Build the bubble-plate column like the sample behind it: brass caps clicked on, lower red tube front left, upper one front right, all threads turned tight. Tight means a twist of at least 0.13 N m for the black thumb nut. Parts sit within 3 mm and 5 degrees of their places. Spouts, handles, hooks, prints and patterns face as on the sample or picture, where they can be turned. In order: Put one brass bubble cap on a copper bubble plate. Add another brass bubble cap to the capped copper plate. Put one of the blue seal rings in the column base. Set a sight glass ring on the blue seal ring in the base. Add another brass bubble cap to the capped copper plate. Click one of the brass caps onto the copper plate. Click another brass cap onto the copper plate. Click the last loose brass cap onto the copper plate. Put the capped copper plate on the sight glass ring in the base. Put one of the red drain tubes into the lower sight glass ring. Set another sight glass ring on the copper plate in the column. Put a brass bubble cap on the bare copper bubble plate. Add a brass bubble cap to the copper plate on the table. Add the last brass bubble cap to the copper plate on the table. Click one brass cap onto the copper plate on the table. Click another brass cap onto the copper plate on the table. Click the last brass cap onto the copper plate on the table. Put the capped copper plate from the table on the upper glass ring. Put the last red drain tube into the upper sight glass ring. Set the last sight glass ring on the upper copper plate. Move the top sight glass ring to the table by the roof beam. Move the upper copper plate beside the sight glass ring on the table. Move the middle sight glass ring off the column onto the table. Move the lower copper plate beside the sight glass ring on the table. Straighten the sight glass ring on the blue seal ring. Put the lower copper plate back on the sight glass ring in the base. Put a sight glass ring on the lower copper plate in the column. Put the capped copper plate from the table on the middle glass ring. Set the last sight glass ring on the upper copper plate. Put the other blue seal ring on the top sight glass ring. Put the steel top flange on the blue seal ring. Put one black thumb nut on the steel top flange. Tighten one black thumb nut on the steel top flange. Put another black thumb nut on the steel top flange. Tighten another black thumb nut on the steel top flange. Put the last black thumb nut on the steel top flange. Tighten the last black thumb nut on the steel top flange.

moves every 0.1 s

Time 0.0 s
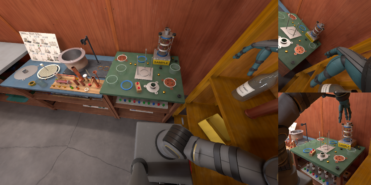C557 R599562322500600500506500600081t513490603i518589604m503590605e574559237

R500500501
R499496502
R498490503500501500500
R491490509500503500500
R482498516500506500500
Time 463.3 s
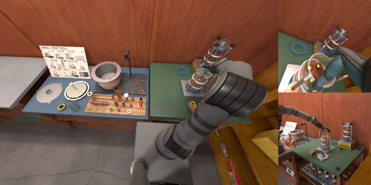C558 R614619367497598519560487579081t514483599i518588605m503587606e556549279

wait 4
Rt499502501i500499500m500496500
R500500500t501500500i500501500m500499500
Rt500499500m500501500
Rt499499499i500502499m500502499
Rt499498499i500503499m500503499
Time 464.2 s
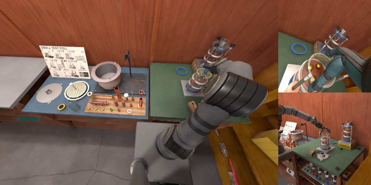C558 R614619367497598519560487579081t514480599i518588604m503589606e556549279

Rt499498498i500504498m500503498
Rt501492495i500515491m500512493
Rt499493494i500516490m500512492
Rt500496497i500513492
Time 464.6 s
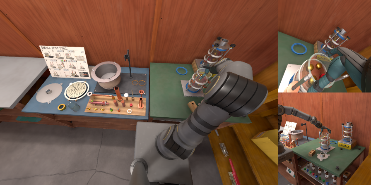C558 R614619367497598519560487579081t513473594i517598600m503598600e556549279

Rt499501500i500507494m501505497
Rt500503502i500504496
Ri500503497
Ri501503497
Ri501503497
R500497500i501503497
R500492500i500503497
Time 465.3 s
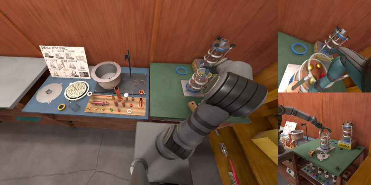C558 R614619367497598519560487579081t513475595i518602598m504603597e556549279

R500486500i500503497
R499483500i500503497
R499483499i500503497
R500487499i500502497
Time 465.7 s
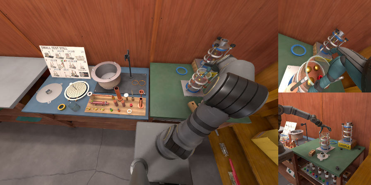C558 R614614367497598519560487579081t513475595i518602598m504603597e554548278

R500491500i500502497
Ri500503497
Ri500503497
Ri500503497
Ri500503497
Ri500503497
Ri501503497
Ri501503497
Ri501503497
Ri500503497
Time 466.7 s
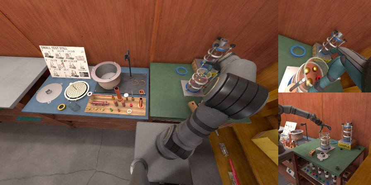C558 R613612367497598519560487579081t513475595i518602598m504603597e554548277

Ri500503497
Ri500503497
R500495500t500504503i500482508m500494504
R500487501t500511507i500477508m500489507
R499480507499500500500t500511507i500479506m500488508
R496479517498499500500t500509505i500489501m500488505
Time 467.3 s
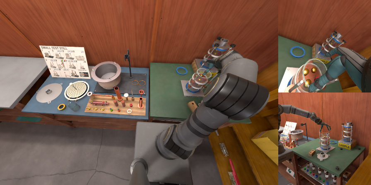C558 R613609367497598519560487579081t513481599i518583606m504596602e553547277

R492486531497499500500i500495498m500487502
R488497545496499499500t500508503i500494499m500488501
R485511554495500499500t500512502i500492499m500488500
R484522557495501499500t500511502i500495500m500488500
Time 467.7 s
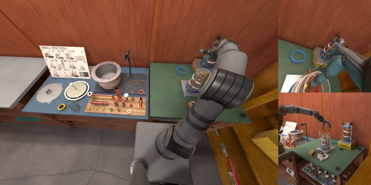C558 R610606380497599514559491580071t513492604i517572605m504580605e555551287

R483531554496503499500t500509501i500496500m500489500
R483538550496503499500t500510500m500495500
R484544545495503499500t500510500m500496500
R486549540495502499500t500507500m499500500
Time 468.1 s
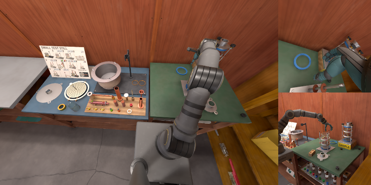C558 R605616396498600508561495579053t513503605i517568605m504570605e555563303

R487553533495500499500t500501500i500497500m500496500
R489555525496498499500t500499500i501500500m500499500
R492551517497497499500
R496545511498497499500t500505500i500498500m500499500
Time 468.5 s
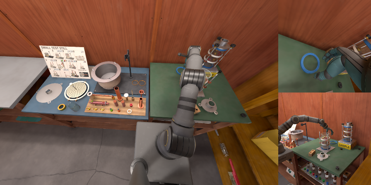C557 R599636408499600501560499580048t513507605i518567605m504568605e555576314

R498535505t500501500i500501500m499500500
R500525502t500499500i499500500m500499500
R500515500500499500500t500501500i500502500m500501500
Ri500501500
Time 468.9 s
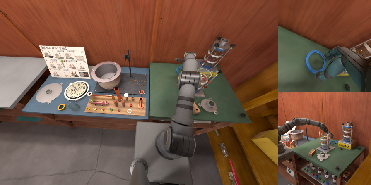C557 R598647410500600500559500581047t513508605i518567605m503568605e555581317

hold
hold
hold
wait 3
R500509500t500504500i500495500m500495500
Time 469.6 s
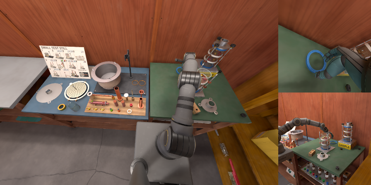C557 R598647410500600500558500581046t513510605i518568605m503568605e555581317

R500518500
R500527500t500504500i500495500m500495500
R500528500t500505500i500495500m500495500
R500527500500501500500i500495500m500495500
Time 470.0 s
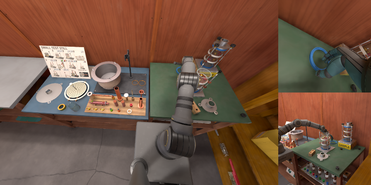C557 R598656410500600500558500581034t513515605i518561605m503562605e555584318

R500524500t500505500i500495500m500495500
R500519500t500506500i500495500m500495500
R500513500t500506500i500495500m500495500
R500507499t500506500i500495500m500495500
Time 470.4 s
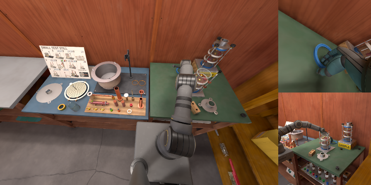C557 R598662410500600500559500581023t513520605i518556605m504556605e555588320

Rt500506500i500494500m500495500
Rt500506499i500494500m500495500
Rt500507499i500494500m500495500
Rt500507500i500494500m500494500
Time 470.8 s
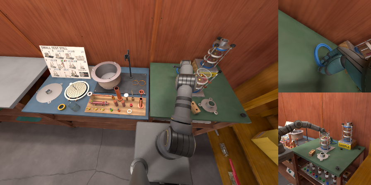C558 R599664409500600500559500581010t513527605i518549606m504550606e556589320

Rt500505500i500494500m500494500
R500501500t500505500i500493500m500494500
Rt500507499i500491498m500493499
Rt499508499i500490497m500492498
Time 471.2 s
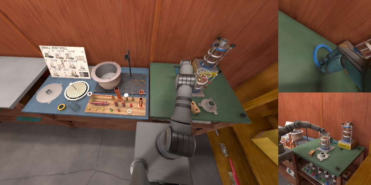C558 R599664410500600500559500581004t513529606i519545606m503546607e556589320

Rt500503499i499495499m500492499
Rt500507498i499494498m500496498
R500501499t500511497i498492497m501495497
R500493499
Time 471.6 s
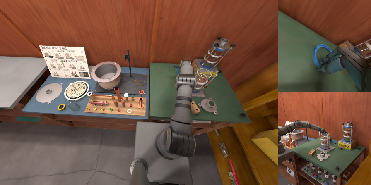C558 R599664410500600500559500581003t513528606i518544606m503544607e556589320

R500482499
R500465500
R500452500
R500440500
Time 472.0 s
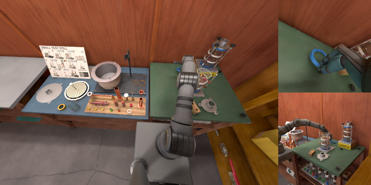C557 R598650410500600500559500581001t513530606i518543606m504543606e555583318

R501435499
R502432498500499500500
R503432497501499499500
R505433495
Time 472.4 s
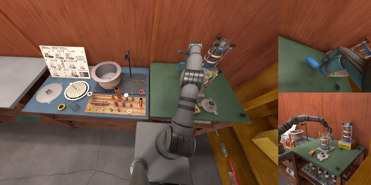C557 R598626409501600501558499581001t512530606i518543606m504543606e555576314

R508434492502498498500
R512435487503498498500
R516436483504498497500
R518440477504498497500
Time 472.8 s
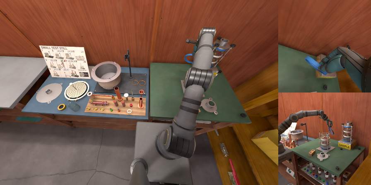C557 R602606406503600504556495582001t512530606i518543606m504543606e557569309

R521443472505498497500
R523447466506498496500
R524452460507498495500
R522459452508498494500
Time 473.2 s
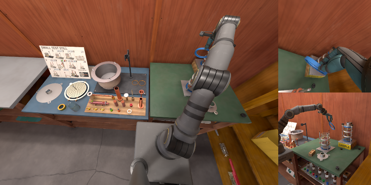C557 R611585393508599512553485583001t512530606i518543606m504543606e557559299

R518468446509497494500
R512481444510496494500
R506495446510496494500
R500510457508496496500
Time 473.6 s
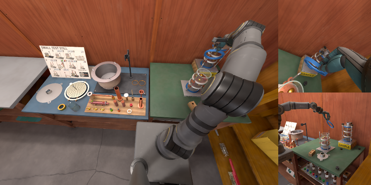C558 R616580374515596525548470582001t512530606i518543606m504543606e553548279

R497521470506496497500
R497524484
R498520493501498499500
R500511498
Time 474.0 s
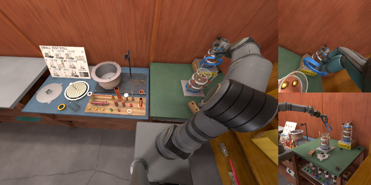C558 R615587368516594530545466583001t512530606i518543606m504543606e549545270

hold
hold
hold
hold
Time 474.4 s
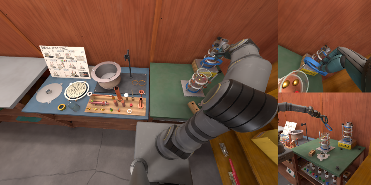C558 R615588368516594530545466583001t512530606i518543606m504543606e549545270

hold
hold
hold
hold
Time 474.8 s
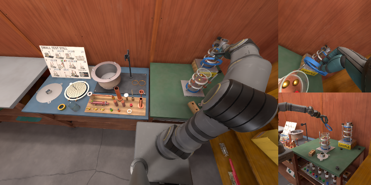C558 R615588368516594530545466583001t512530606i518543606m504543606e549545271

R497506496
R494511492
R494514491
R496512493
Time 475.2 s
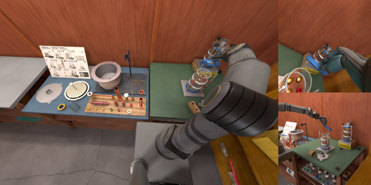C558 R614591365516594530545466583001t512530606i518543606m504543606e548545269

R497512495499500501500
R497513495496500502500
R495515492493500504500
R494518489490500506500
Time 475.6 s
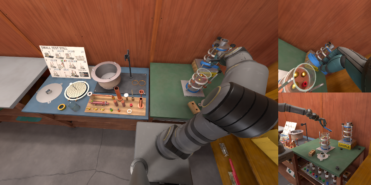C558 R612596363513596525546472584001t513530606i518543606m504543606e548545268

R493520488488500507500
R493521488487500507500
R494522490487500507500
R495523492487500507500
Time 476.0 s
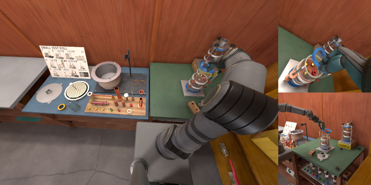C558 R609604358505599510547489587001t513529606i518543606m504543606e549545269

R497523494489500506500
R498521496491500504500
R499518497
R499514499
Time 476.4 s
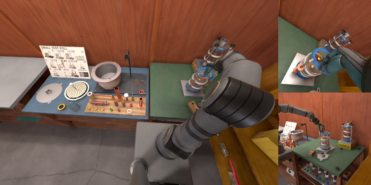C558 R608612356500600500548500588001t512529606i517543606m504542606e550546273

R499509500
hold
hold
hold
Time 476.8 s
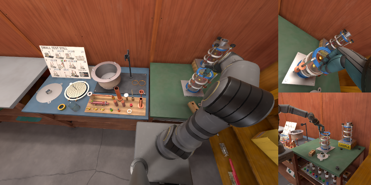C558 R608613356500600500548500588001t512529606i517543606m504542606e551546273

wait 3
R502492503502500499500
R503485505504500498500
R503476508506500497500
R503473509507500496500
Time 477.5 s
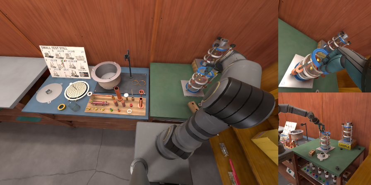C558 R609610357502600503548496588001t512529606i517543606m504542606e550546272

R504471511509500496500
R506471512510500495500
R508471514510500495500
R508473515510500494500
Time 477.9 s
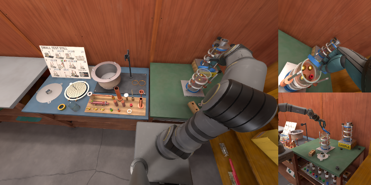C558 R611599362508599515547483587000t512529606i517543606m504542606e549545270

R509475515511500494500
R509477514510500494500
R508481511509500496500
R505486509506500497500
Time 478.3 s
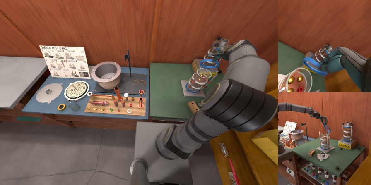C558 R614590367515595527545469584000t512529606i517543606m504542606e549545271

R502493505504500498500
R501496503
hold
hold
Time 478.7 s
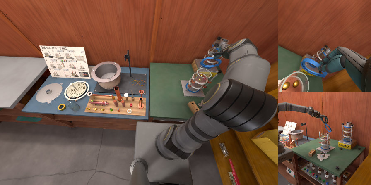C558 R615588369516594530545466583000t512529606i517543606m504542606e549545271

hold
hold
hold
R500504501
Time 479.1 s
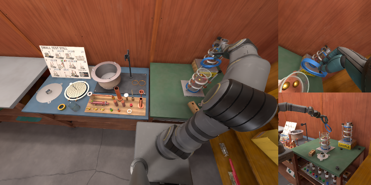C558 R615588369516594530545466583000t512529606i517543606m504542606e549545271

R500508501
R499512499499500501500
R498512496497500501500
R495513492494500503500
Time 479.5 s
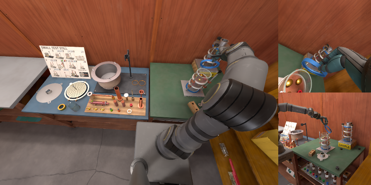C558 R614592368515595528545468583000t512529606i517543606m504542606e550545271

R492514488492500504500
R490517486490500506500
R490518485490500506500
R492520487489500506500
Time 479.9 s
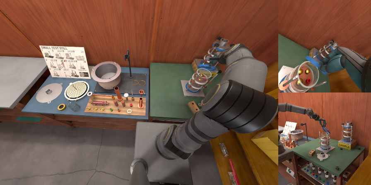C558 R611598363509598517547480586000t512529606i517542606m504542606e549545270

R493521488489500506500
R494523490489500506500
R494524491490500505500
R495523493491500504500
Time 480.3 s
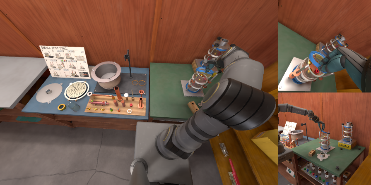C558 R608606358502600505547495588000t512529606i517542606m504542605e550545271

R496521495493500503500
R498518497
R499514498498500502500
R500508498
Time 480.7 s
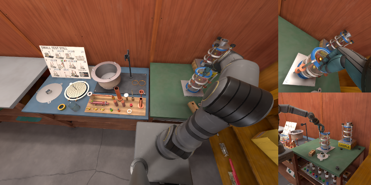C558 R607613357500600500548500588000t512529606i517542605m504542605e550546273

R500504499
R500501500
hold
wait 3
R502492503502500498500
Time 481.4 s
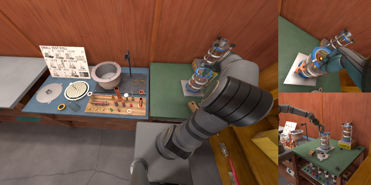C558 R607613357499600500548501588000t512529606i517542605m504542605e551546273

R503485505504500497500
R505476507507500496500
R506473508508500496500
R507471510509500495500
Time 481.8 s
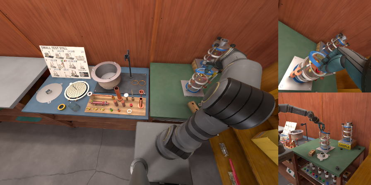C558 R609606359503600507547493588000t512529606i517542605m504542605e550545272

R507471511510500494500
R508471513510500494500
R509473514511500494500
R510475515511500494500
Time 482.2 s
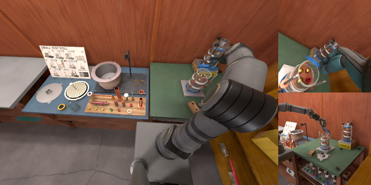C558 R612596364510598518546479586000t512529606i517542605m504542606e549545270

R509477514510500495500
R507481511508500496500
R505486509506500497500
R503492505504500498500
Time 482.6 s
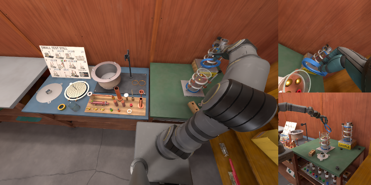C558 R614589368516595529545467583000t512529606i517542606m504542606e549545271

hold
hold
hold
hold
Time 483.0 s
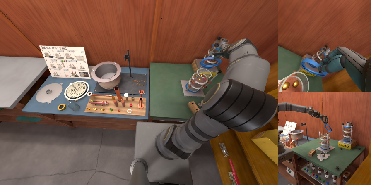C558 R615588369517594530545465583000t512529606i517542606m504542606e549545271

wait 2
R500505501
R500509501
R500512499499500500500
R499511497498500501500
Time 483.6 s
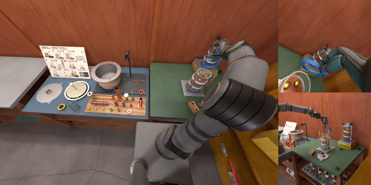C558 R615591369517594530545466583000t512529606i517542606m504542606e549545271

R495512492495500503500
R492514488492500504500
R490517486490500505500
R491519485489500506500
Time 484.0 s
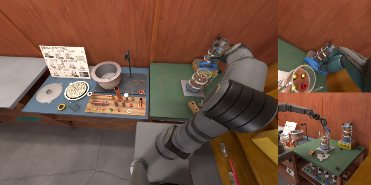C558 R612596365513597523546474585000t512529606i517542605m504542606e549545270

R492520486489500506500
R493521488489500506500
R493522490489500506500
R494524492489500506500
